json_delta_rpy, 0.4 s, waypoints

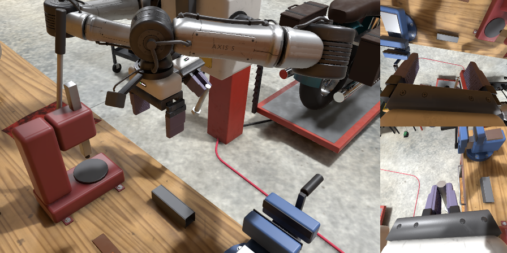R 254 223 280, -10 84 -54, 99 12 0, 14. L 508 343 374, 0 0 -100, 0 -100 0, 94. Base. Camera 845 784 775, -55 -57 -61, -72 69 0

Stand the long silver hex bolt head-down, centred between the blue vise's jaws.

{"right": {"position": {"x": -6.9, "y": 13.9, "z": 3.2}, "rotation": {"roll": 2.5, "pitch": 0.4, "yaw": 1.5}, "grip": 0.00}, "left": {"position": {"x": 0.1, "y": -0.2, "z": 0.0}}}
